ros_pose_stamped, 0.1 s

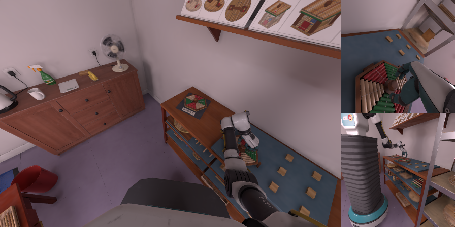R 436 -415 891, 0 -1 -100, -49 -87 1, 49, tips 15 15 124, 24 79 125, 6 78 125, -10 40 65, -22 39 59. Base. Camera 69 5 1559, 65 8 -76, 12 -99 0
pose: {position: {x: 0.4355, y: -0.4154, z: 0.8914}, orientation: {x: 0.967, y: -0.255, z: 0.002, w: 0.004}}
gripper: {position: 0.0486}
thumb: {thumb_x: 0.0151, thumb_y: 0.0150, thumb_z: 0.1242}
index: {index_x: 0.0241, index_y: 0.0788, index_z: 0.1253}
middle: {middle_x: 0.0062, middle_y: 0.0784, middle_z: 0.1250}
ring: {ring_x: -0.0098, ring_y: 0.0404, ring_z: 0.0646}
little: {little_x: -0.0216, little_y: 0.0392, little_z: 0.0591}
base: {forward: 0.0000, left: 0.0000, turn_left: 0.000}

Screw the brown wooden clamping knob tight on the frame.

pose: {position: {x: 0.4353, y: -0.4154, z: 0.9325}, orientation: {x: 0.982, y: -0.191, z: 0.002, w: 0.004}}
gripper: {position: 0.0484}
thumb: {thumb_x: 0.0151, thumb_y: 0.0151, thumb_z: 0.1243}
index: {index_x: 0.0241, index_y: 0.0786, index_z: 0.1253}
middle: {middle_x: 0.0060, middle_y: 0.0787, middle_z: 0.1249}
ring: {ring_x: -0.0098, ring_y: 0.0404, ring_z: 0.0655}
little: {little_x: -0.0213, little_y: 0.0392, little_z: 0.0585}
